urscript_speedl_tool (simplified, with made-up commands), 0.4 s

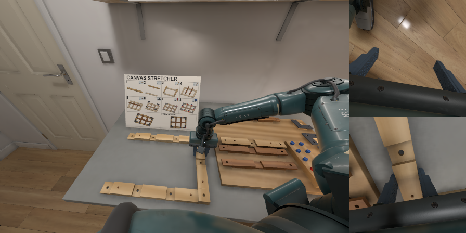R 119 492 332, 1 100 -2, -100 1 9, 39. L -344 939 -220, 0 100 1, -94 1 -35, 110. Base. Head -20 39. Camera 1341, 0 63 77, 100 0 0

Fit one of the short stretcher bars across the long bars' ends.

right: speedl(in_tool([0.001, 0.002, 0.009, 0.00, -0.05, 0.00]), a=5)
right: rq_move(186)
left: speedl(in_tool([0.000, 0.000, 0.000, 0.00, 0.00, 0.00]), a=5)
left: rq_move(0)
set_base([0.000, 0.000, 0.000])
set_head([0.00, 0.00])
